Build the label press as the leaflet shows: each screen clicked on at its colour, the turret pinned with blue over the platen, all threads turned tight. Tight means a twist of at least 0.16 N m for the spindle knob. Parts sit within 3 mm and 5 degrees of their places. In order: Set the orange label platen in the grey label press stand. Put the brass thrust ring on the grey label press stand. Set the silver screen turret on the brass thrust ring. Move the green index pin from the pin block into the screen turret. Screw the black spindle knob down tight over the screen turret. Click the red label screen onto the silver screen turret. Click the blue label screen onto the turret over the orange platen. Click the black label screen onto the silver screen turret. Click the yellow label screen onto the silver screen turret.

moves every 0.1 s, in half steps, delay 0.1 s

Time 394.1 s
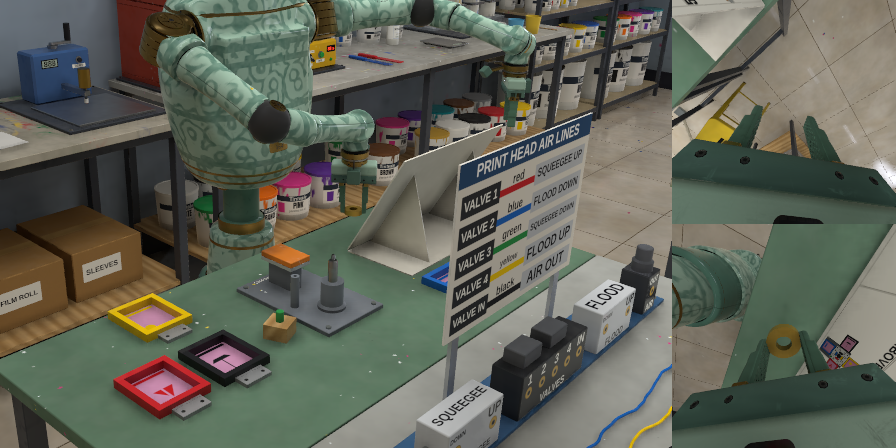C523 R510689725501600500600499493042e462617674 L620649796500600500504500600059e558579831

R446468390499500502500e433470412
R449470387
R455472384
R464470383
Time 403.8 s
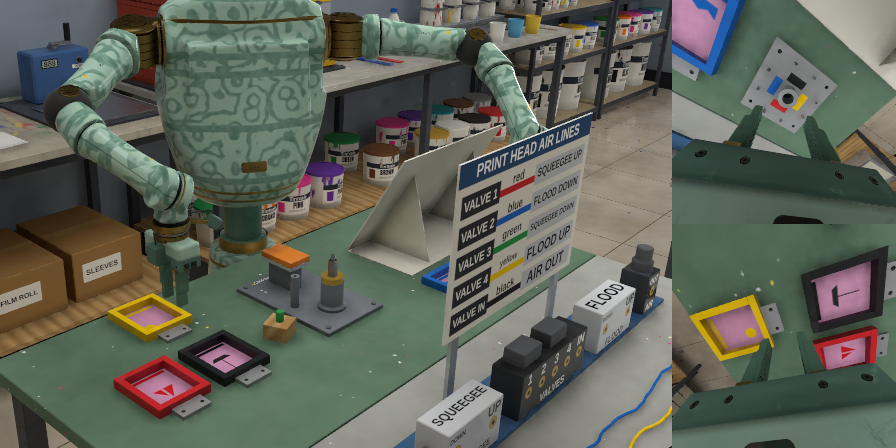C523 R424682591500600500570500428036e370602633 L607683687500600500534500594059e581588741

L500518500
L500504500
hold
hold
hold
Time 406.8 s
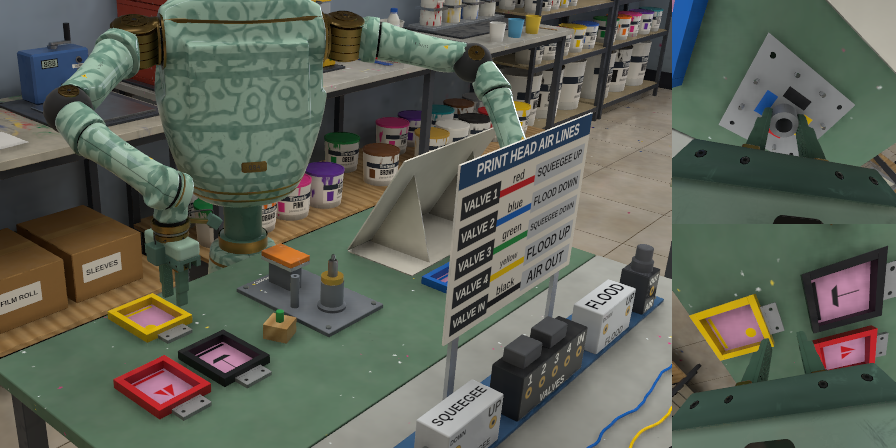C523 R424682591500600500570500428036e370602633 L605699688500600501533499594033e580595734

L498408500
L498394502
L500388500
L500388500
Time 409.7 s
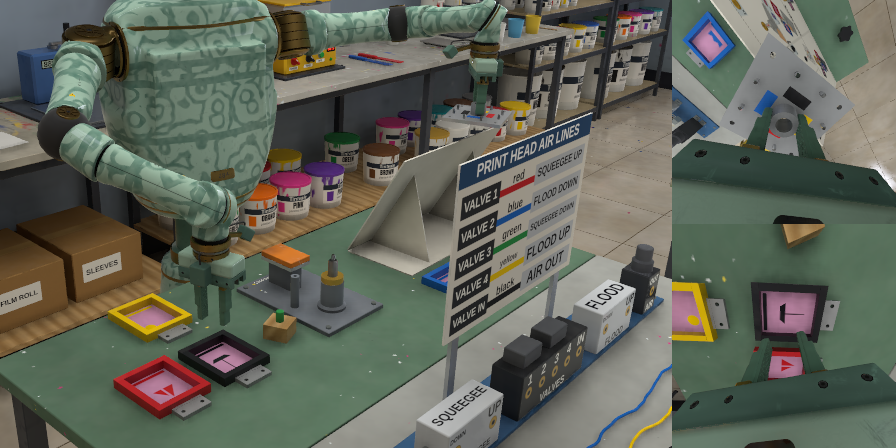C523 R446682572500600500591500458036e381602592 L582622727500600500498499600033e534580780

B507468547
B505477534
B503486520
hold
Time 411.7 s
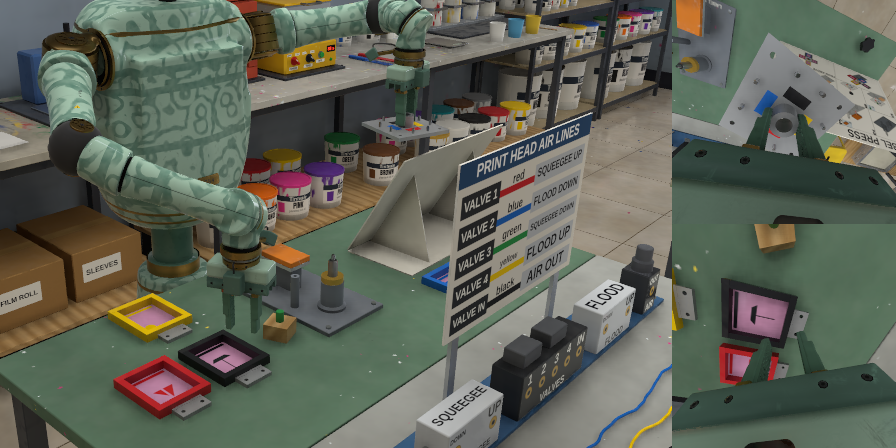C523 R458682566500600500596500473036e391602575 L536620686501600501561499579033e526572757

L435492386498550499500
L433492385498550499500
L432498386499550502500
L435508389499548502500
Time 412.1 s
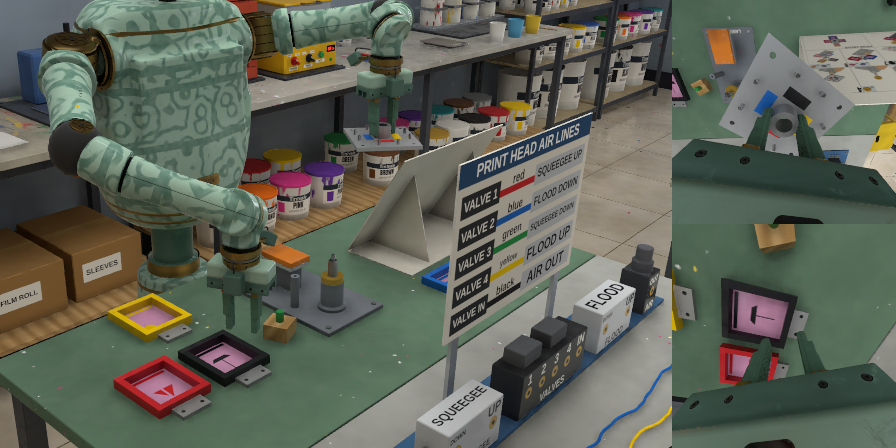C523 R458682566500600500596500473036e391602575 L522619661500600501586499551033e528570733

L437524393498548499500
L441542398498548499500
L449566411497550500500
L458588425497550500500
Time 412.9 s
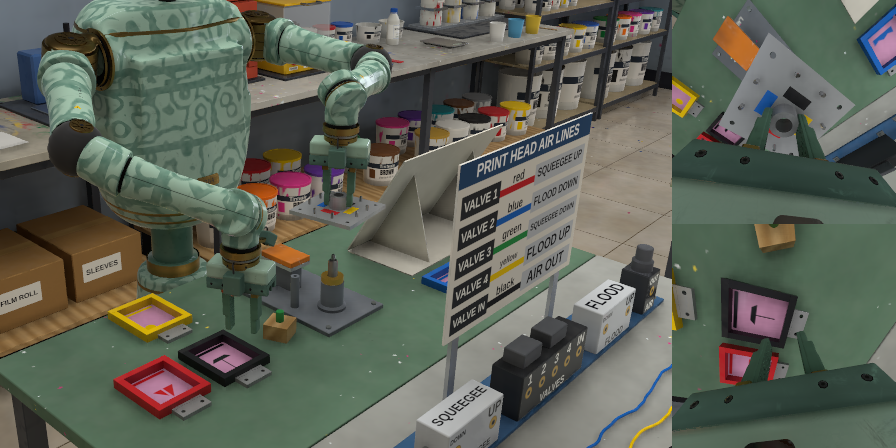C523 R458682566500600500596500473036e391602575 L501648625500600501598500479033e517593695

L501570498500514500500
L502546501500504500500
L502520501
hold
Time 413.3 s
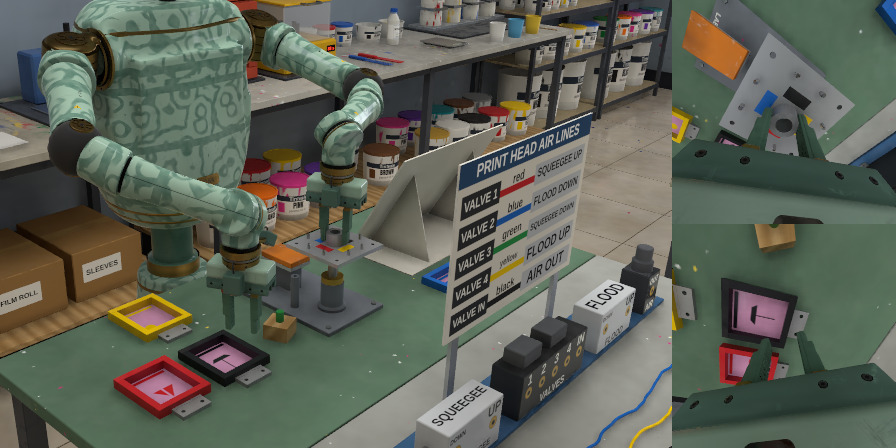C523 R458682566500600500596500473036e391602575 L500664623500600500594500467033e514604694

hold
L500496503
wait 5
L499496502
hold
hold
L496504505
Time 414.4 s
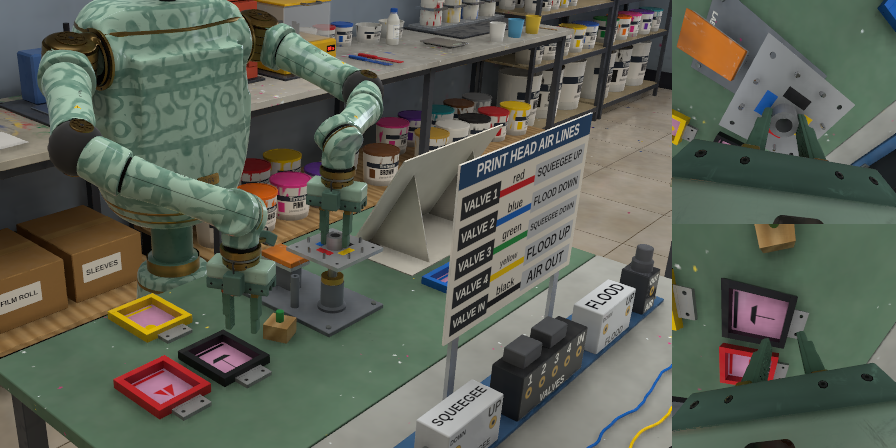C523 R458682566500600500596500473036e391602575 L500665623500600500594500467033e514605694

L493512507
L494514505
L496510502
L499510502
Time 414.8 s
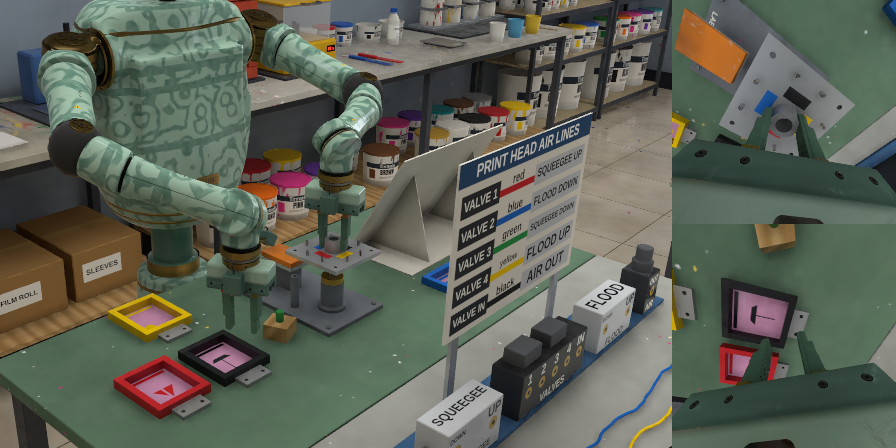C523 R458682566500600500596500473036e391602575 L499668624500600500594500467033e513606695

L500510500
L500510500
L499508502
L499508502
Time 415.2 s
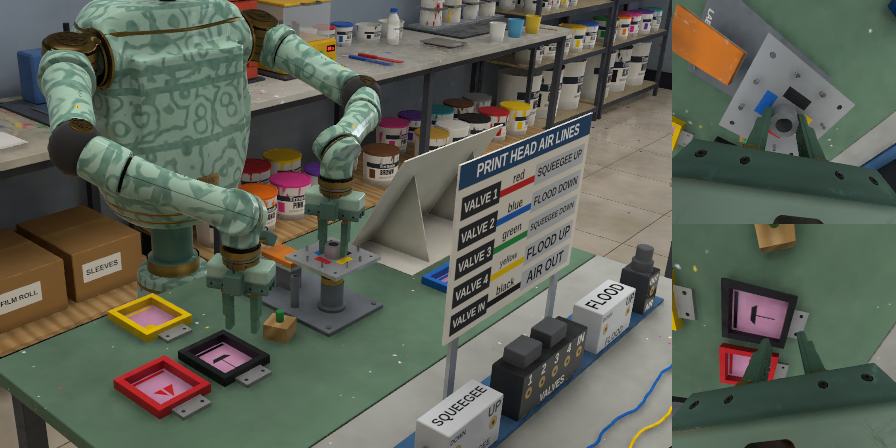C523 R458682566500600500596500473036e391602575 L499671624500600500594500467033e513608695

L499510502
hold
hold
hold
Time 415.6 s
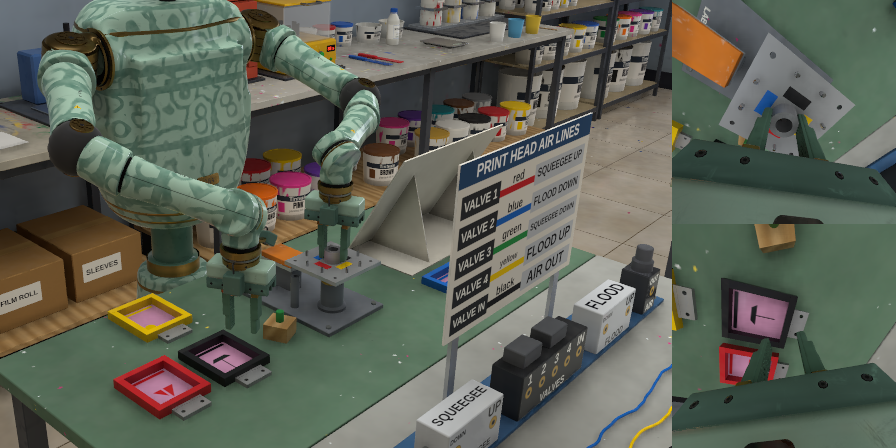C523 R458682566500600500596500473036e391602575 L499673624500600500594500467033e512609695

L497506500
L499518502
L498524499
L498522499
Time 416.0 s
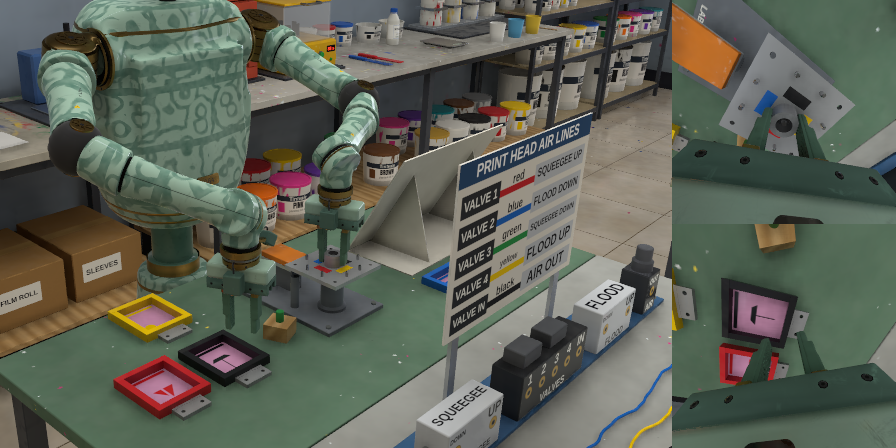C523 R458682566500600500596500473036e391602575 L499676624500600500594500467033e512610695

L497514500
L499506502
hold
hold
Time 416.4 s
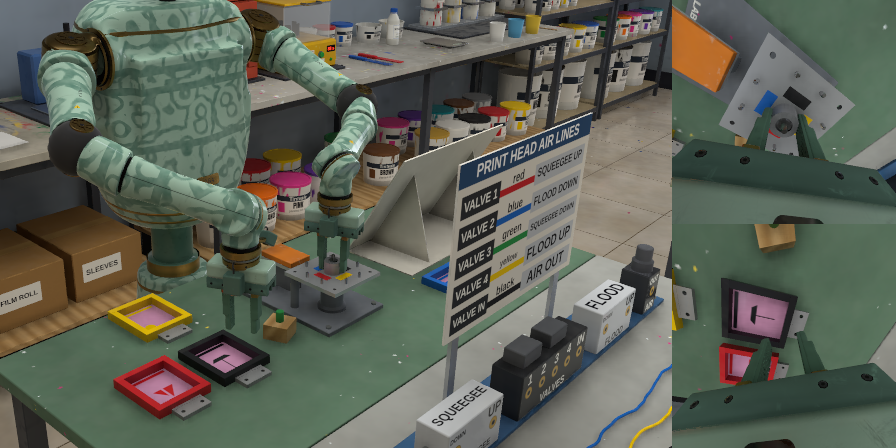C523 R458682566500600500596500473036e391602575 L499679624500600500594500467033e511613695

hold
hold
hold
L497500500500500500517
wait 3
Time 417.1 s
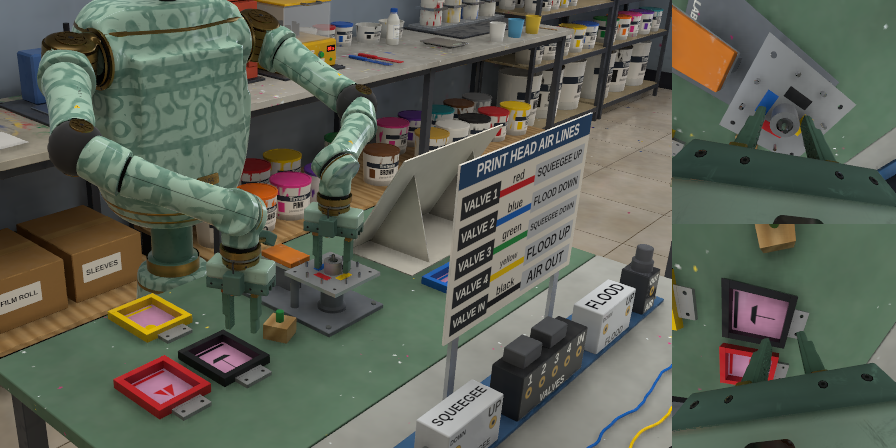C523 R458682566500600500596500473036e391602575 L499680624500600500594500467050e510613695

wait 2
L500464503
R502498507 L500434510500496500500
R515496533 L494440552500480500500
R530494564 L487468599500462500506
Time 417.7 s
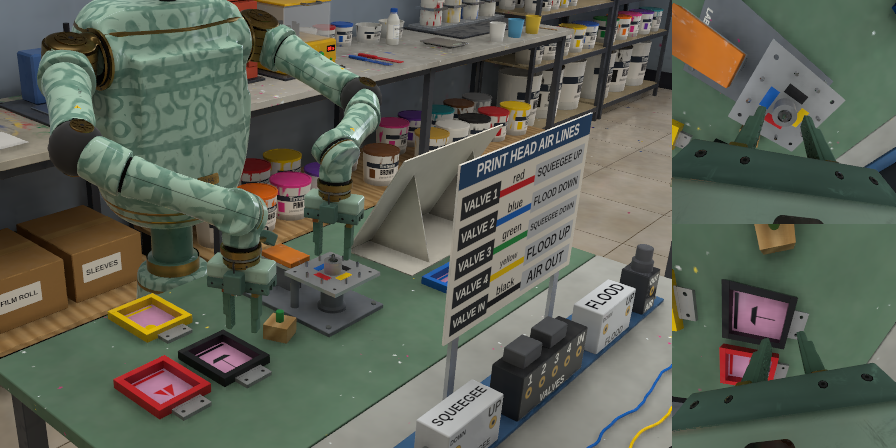C523 R459682567500600500596500473036e391602575 L499671626501600500595499470050e513609696

R545492592 L484490627500448500500
R552494605 L482504633500444503505
R548500597 L481510632502442504500
R538506580 L483512629503442502503
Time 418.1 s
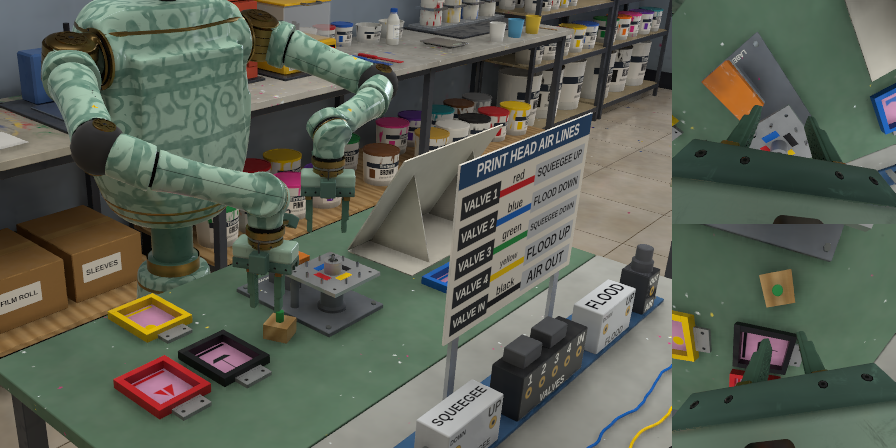C523 R469681586500600500596500473036e399603579 L495670653500600499600500507061e523605716

R524514555 L489512631502442501500
R515520533 L497512634502442501500
R507514515 L508512632502442501500
L519512627502442501500
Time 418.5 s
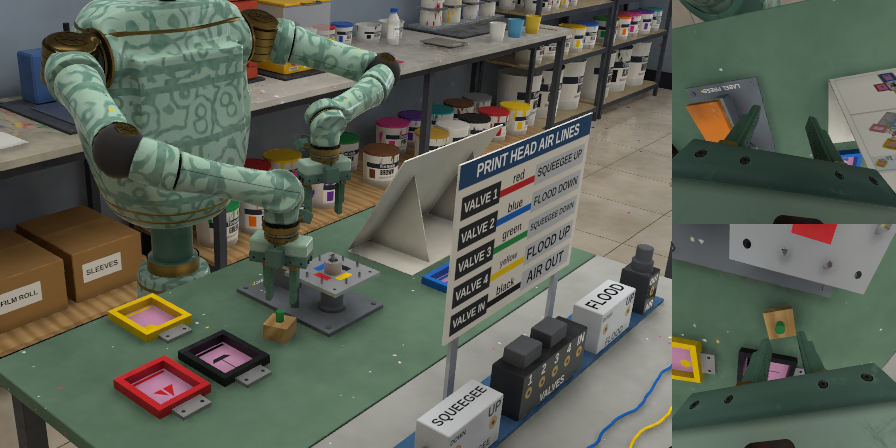C523 R474684597500600500596500473036e407606583 L494672680500600499588500548064e526604741

L530514626502442501500
L540514625502444501500
L548512621502444501500
L555512619503442500500
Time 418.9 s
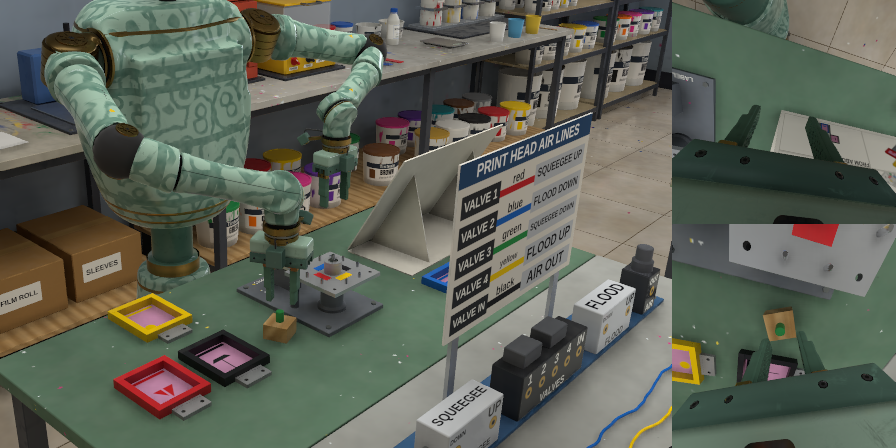C523 R474684597500600500596500473036e407606584 L501675708499600499559501581064e520598771

L558512614503444500500
L563512610500446500500
L567510608500444500500
L572510609502444501500
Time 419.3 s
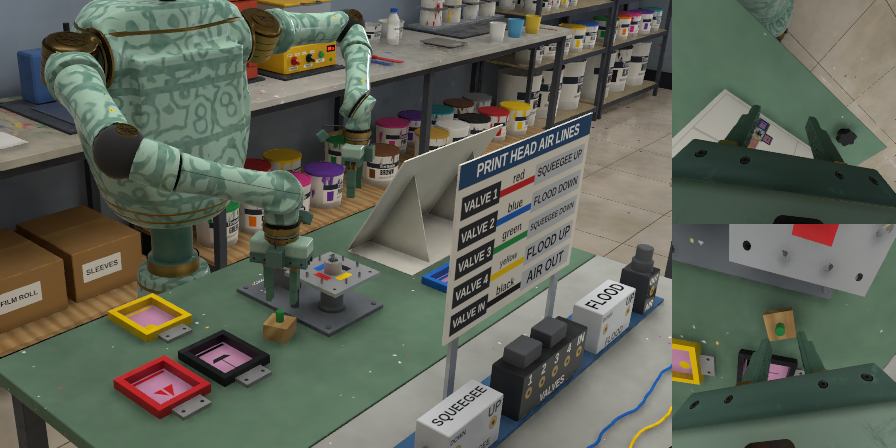C523 R474684597500600500596500473036e407606584 L514678732499600499520501598064e506586792

L575512604503446500500e462478532
L576512600501446498500
L570508588500450500500
L559506575500458500500
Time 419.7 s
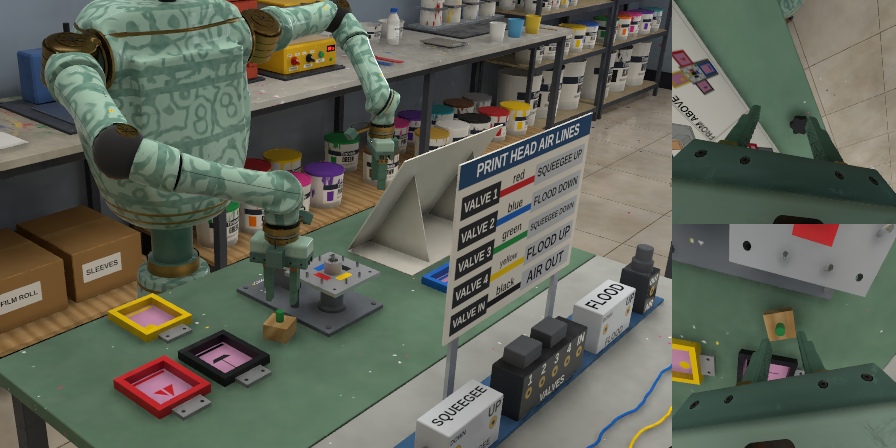C523 R474684597500600500596500473036e407606583 L530680755499600500478500598064e498580799

L546506553501470498500
L530504537501480498500
L513500517501490498500
L502500504
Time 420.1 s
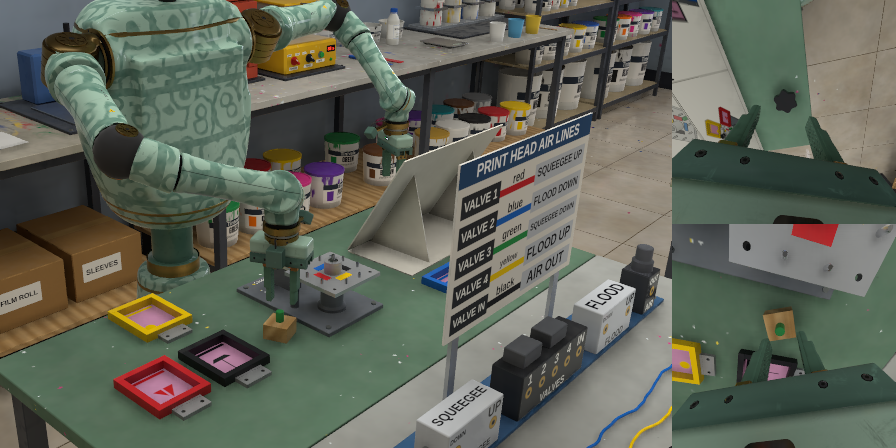C523 R474684597500600500596500473036e407606583 L539681765500600500459500591064e497579800

hold
L500500500500500500500
hold
L498498499
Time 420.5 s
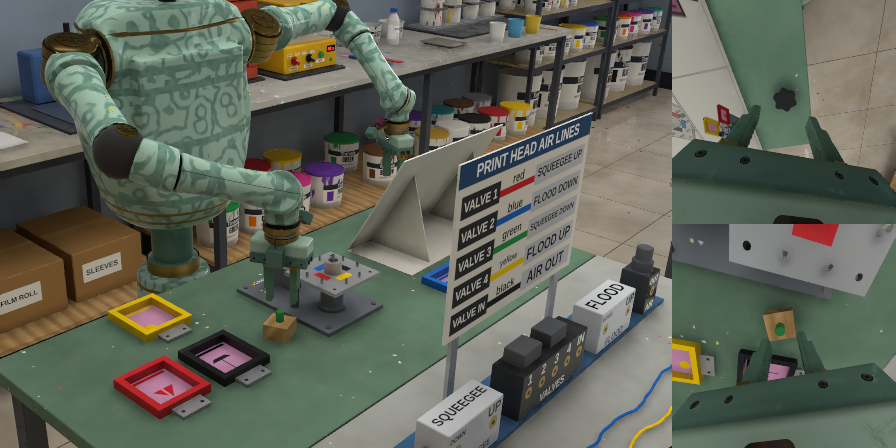C523 R474684597500600500596500473036e407606583 L539682765500600500458500591064e497579800

R499502502
R495516504
R493532507
R494538505
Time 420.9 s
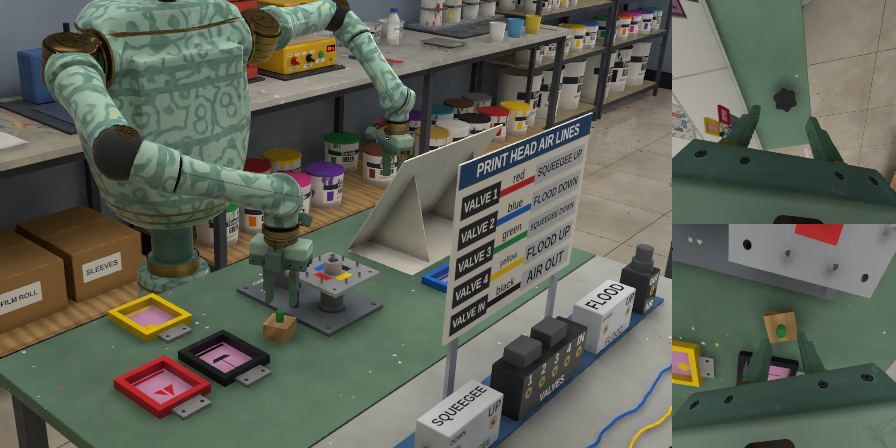C523 R473687597500600500596500473036e407607584 L539681765500600500458500591064e497579800

R496534502
R497526500
R499520502
hold
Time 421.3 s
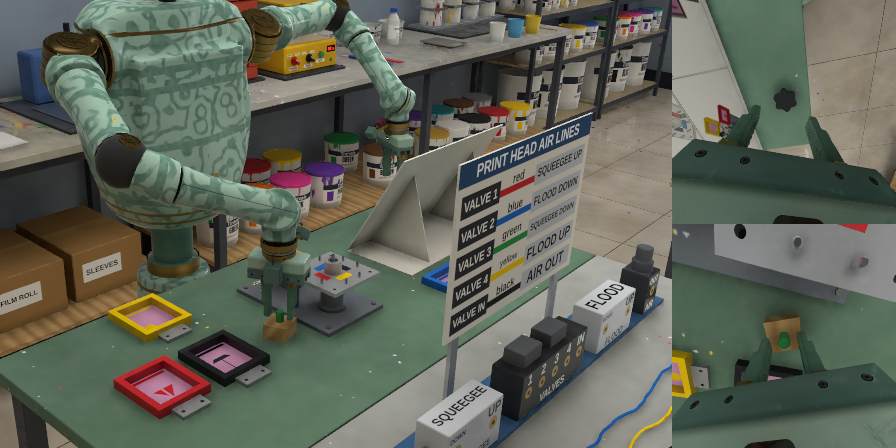C523 R472693598500600500596500473036e407611585 L539681765500600500458500591064e497579800

R500502500
R500500500500500500473
hold
hold
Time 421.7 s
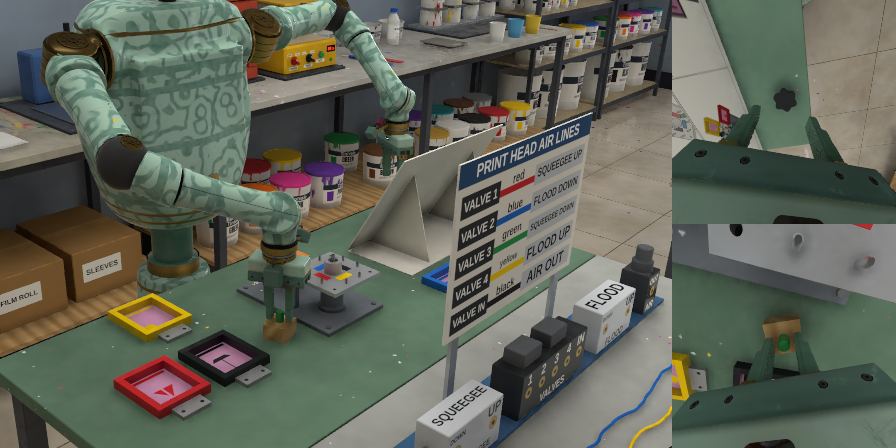C523 R473694598500600500596500473015e407612586 L539681765500600500458500591064e497579800

hold
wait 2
R499466502
R499432502
R502414514
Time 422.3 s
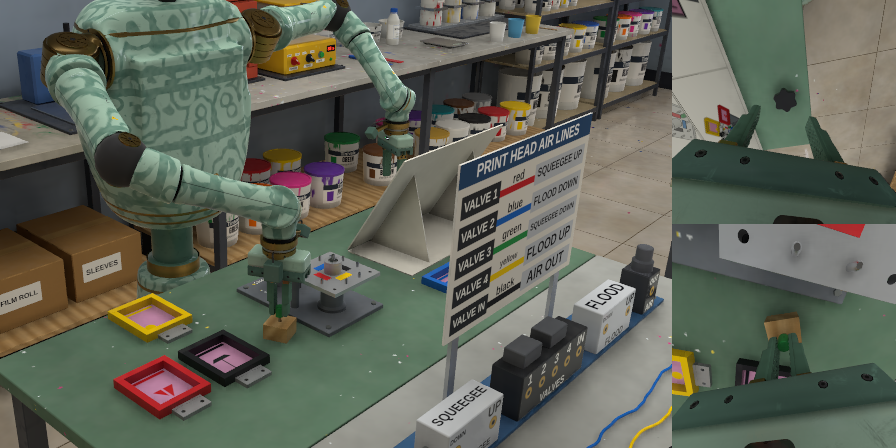C523 R473690598500600500596500473014e407610585 L539681765500600500458500591064e497579800

R506410529e504458488
R511430545
R514452555
R513470554
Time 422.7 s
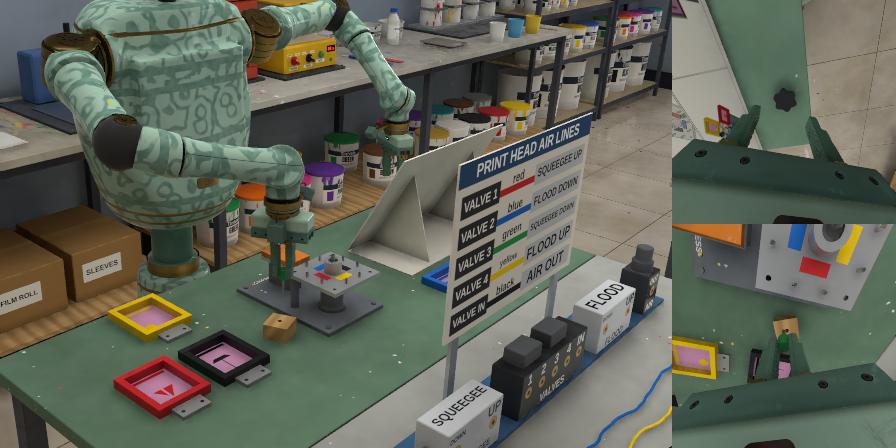C523 R474673605500600500596500473014e407602582 L539681765500600500458500591064e497579800

R509480549
R512484555
R514486562501500498500
R512498551
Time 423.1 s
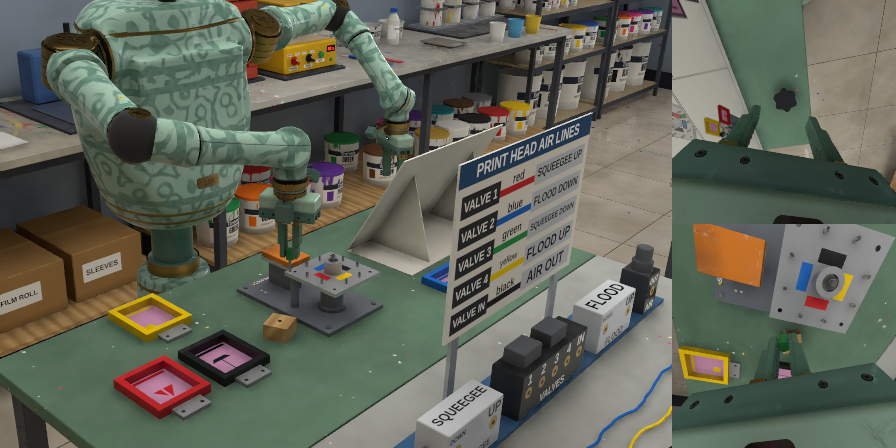C523 R477669617500600500596500473014e413600585 L539681765500600500458500591064e497579800

R506512529
R501512513
hold
R500500500
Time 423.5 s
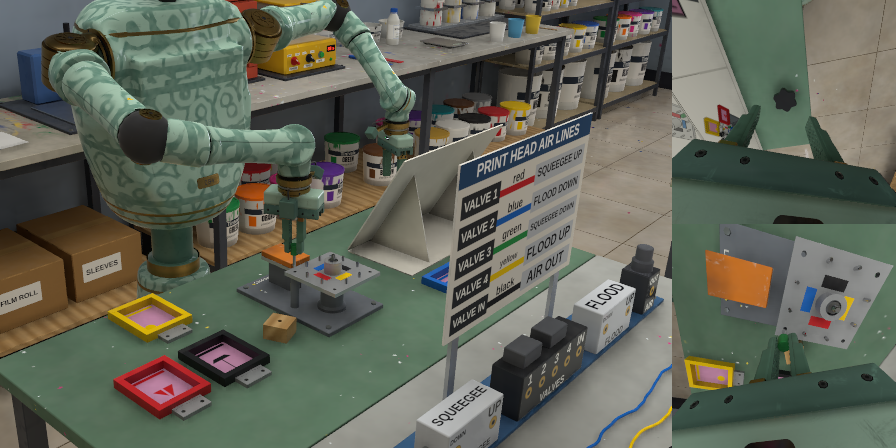C523 R479670623500600500596500473014e417601589 L539681765500600500458500591064e497579800

hold
hold
hold
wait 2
R500502497
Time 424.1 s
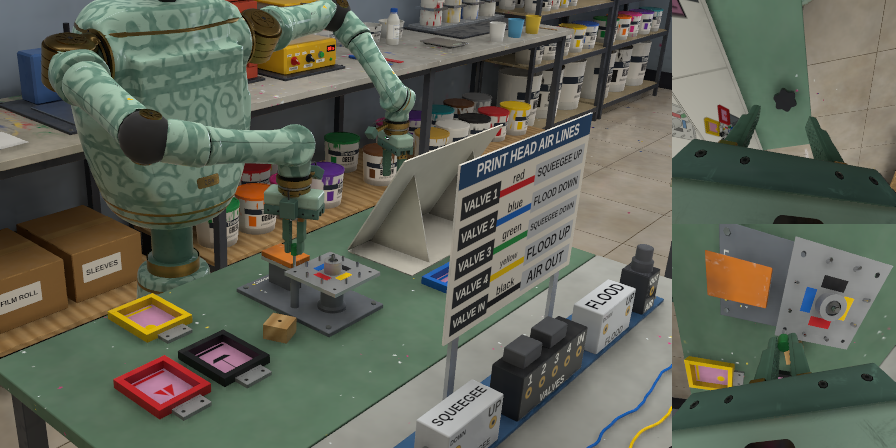C523 R479671623500600500596500473014e417601589 L539681765500600500458500591064e497579800

R501506496500500503500
R500508497
R500508500500500500500
R500512500
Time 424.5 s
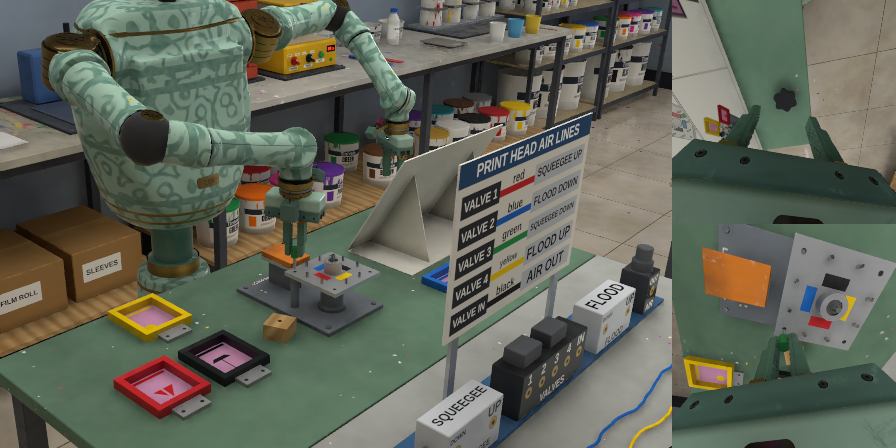C523 R479672622499600500596501473014e417601589 L539681765500600500458500591064e497579800

R500516500
R500518500
R500518500
hold
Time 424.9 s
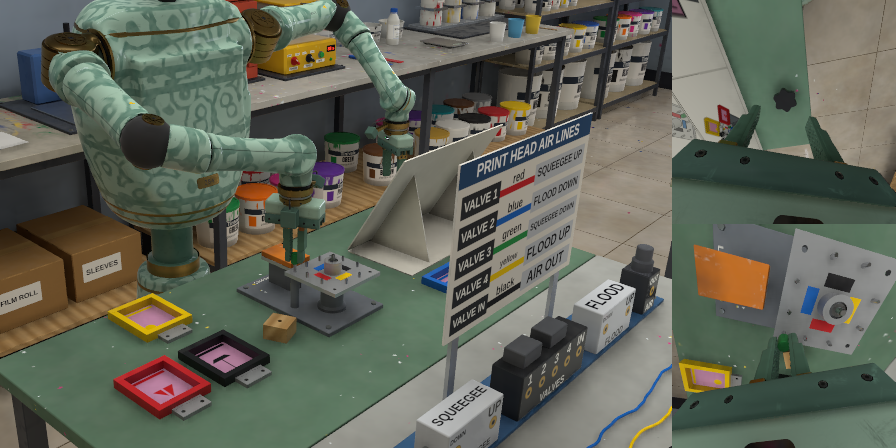C523 R479676622500600500596501473014e417603590 L539681765500600500458500591064e497579800

hold
R498500499
hold
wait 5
R498510499
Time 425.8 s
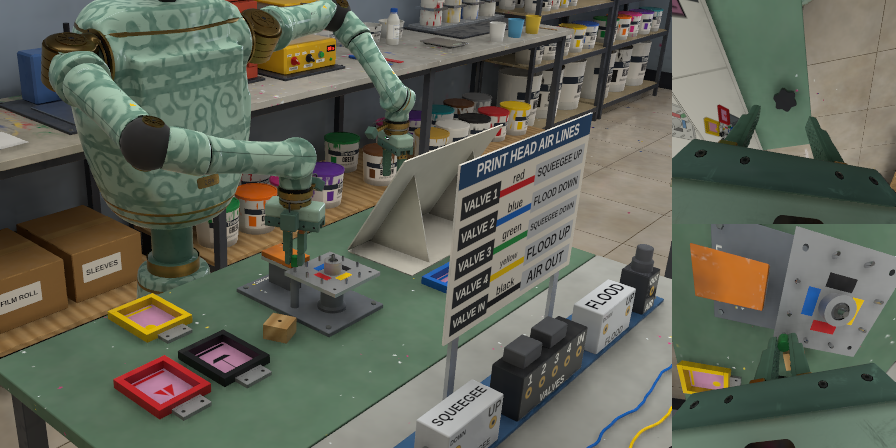C523 R479677622500600500596500473014e417604590 L539681765500600500458500591064e497579800

R498520499
R498518499498500499500
R500508500
hold
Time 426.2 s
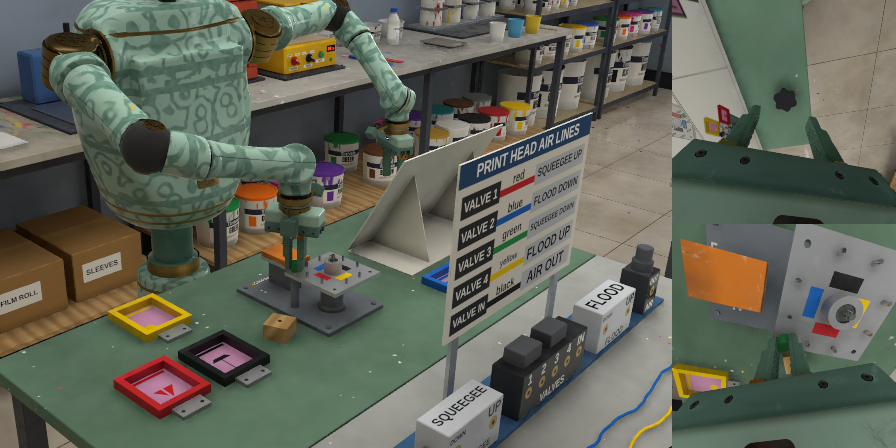C523 R479680622500600500596500473014e417606590 L539681765500600500458500591064e497579800

R498500499
R498500499
hold
R498500499500500500514
hold
R500500500
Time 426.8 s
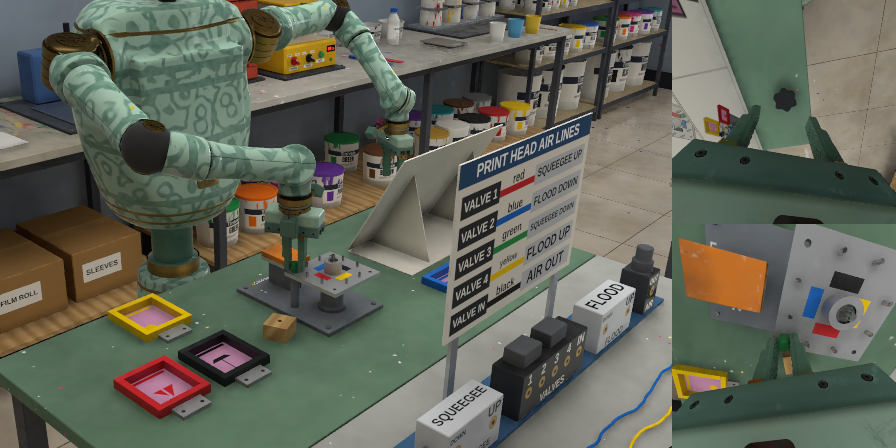C523 R479680622500600500596500473029e417606590 L539681765500600500458500591064e497579800

hold
hold
hold
E502501
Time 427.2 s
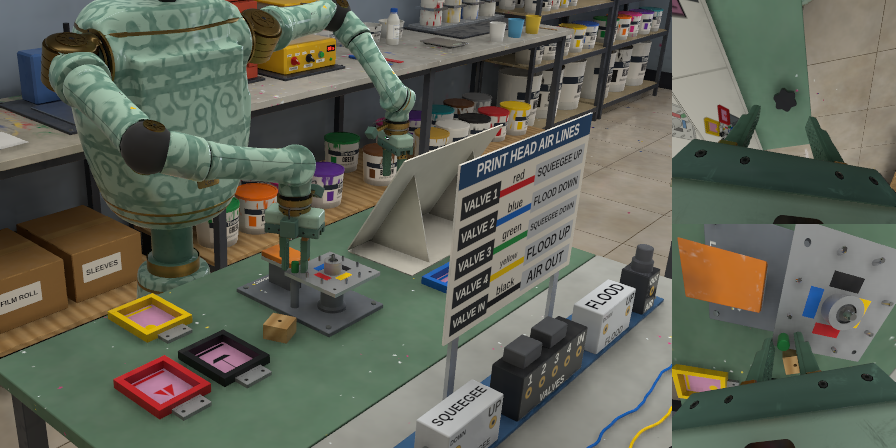C523 R479680622500600500596500473028e417606591 L539681765500600500458500591064e497579800

E518511
E545527
E569541
E575544
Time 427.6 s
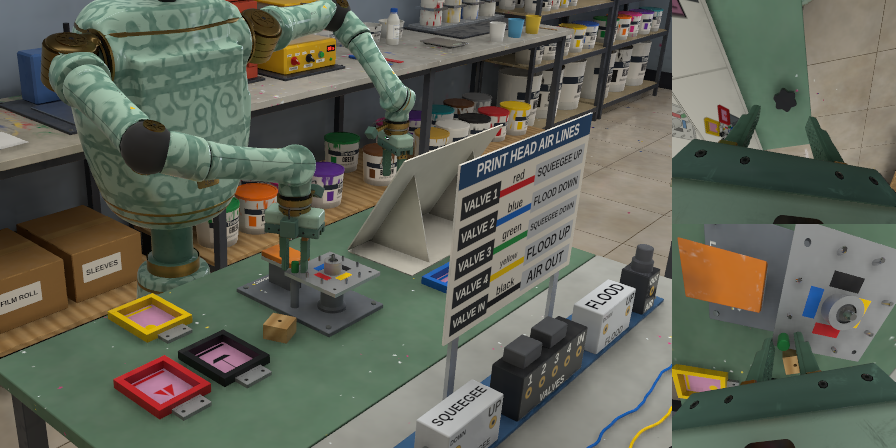C523 R479680622500600500596500473028e417606591 L539681765500600500458500591064e497579800

E557534
hold
hold
hold
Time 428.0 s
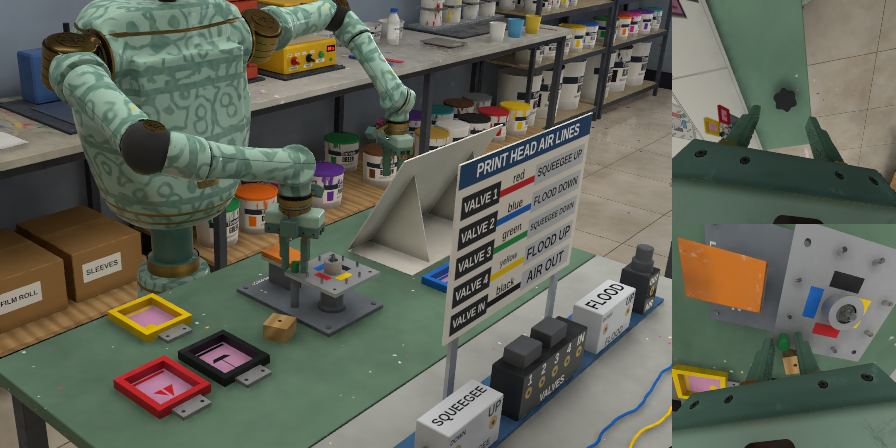C523 R479680622500600500596500473028e417606591 L539681765500600500458500591064e497579800

hold
hold
hold
R497468495 L500510500500532500500
R492440484 L502522499500564500500
